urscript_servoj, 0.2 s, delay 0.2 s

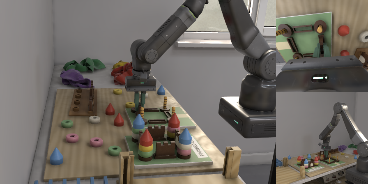R joints -8 45 90 0 44 -82, 555 1 884, 0 0 -100, 100 0 0, 10. Torso joints 483. Base. Camera 796 1190 1339, -18 -93 -31, -98 18 4
servoj([-0.1344, 0.7934, 1.5713, -0.0016, 0.7724, -1.4331])
rq_move(233)
set_torso([0.483])
set_base([0.000, 0.000, 0.0000])

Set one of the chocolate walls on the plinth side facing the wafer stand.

servoj([-0.1345, 0.8011, 1.5709, -0.0023, 0.7689, -1.4357])
rq_move(209)
